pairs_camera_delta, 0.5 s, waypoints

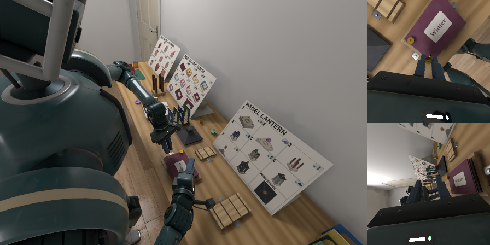R 30 164 644, 22 -47 85, 5 88 47, 36. L -72 126 803, 19 84 50, -58 51 -64, 17. Base. Camera 714, 7 -75 -66

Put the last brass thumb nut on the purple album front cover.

R: position x=+0 y=+0 z=+0 | L: position x=+1 y=+24 z=+8 grip=-8 | base forward=+0 left=+0 turn_left=+0.0
